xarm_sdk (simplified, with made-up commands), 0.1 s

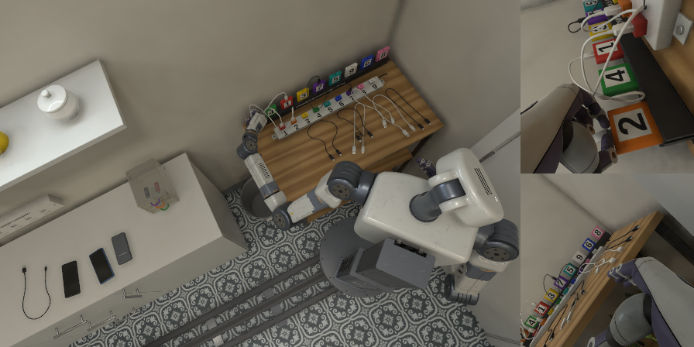R 346 -31 842, -3 100 2, 100 3 1, 96, tips 15 -12 123, 21 106 124, 4 106 125, -13 107 122, -28 104 102. L 303 719 923, 54 73 -42, -83 54 -12, 2, tips 15 -34 107, 18 -57 109, 7 -45 62, -11 -43 56, -22 -42 51. Base. Camera -270 212 2256, 23 25 -94, 42 -90 -13
right.set_servo_cartesian([345.9, -31.2, 841.5, 32.8, -88.5, -120.8])
right.set_gripper_position(850)
right.move_thumb(15.0, -12.0, 123.1)
right.move_index(21.1, 105.7, 124.2)
right.move_middle(4.0, 106.3, 125.3)
right.move_ring(-12.5, 106.7, 121.6)
right.move_little(-28.1, 104.4, 102.2)
left.set_servo_cartesian([302.8, 719.1, 923.5, -164.3, 64.0, -109.0])
left.set_gripper_position(15)
left.move_thumb(15.2, -34.2, 106.9)
left.move_index(18.2, -57.2, 109.2)
left.move_middle(6.7, -44.6, 62.4)
left.move_ring(-10.6, -43.3, 55.8)
left.move_little(-22.0, -41.8, 50.6)
base.move(0.0, 0.0, 0.0)

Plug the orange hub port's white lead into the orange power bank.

right.set_servo_cartesian([346.1, -30.2, 841.4, 33.8, -88.5, -121.8])
right.move_ring(-12.6, 106.7, 121.6)
left.set_servo_cartesian([302.2, 721.1, 919.5, -164.5, 64.0, -109.2])
left.set_gripper_position(4)
left.move_thumb(19.6, -52.4, 96.3)
left.move_index(22.7, -39.4, 97.3)
left.move_middle(6.7, -44.7, 62.3)
left.move_ring(-10.8, -43.6, 55.6)
left.move_little(-21.6, -41.7, 50.5)
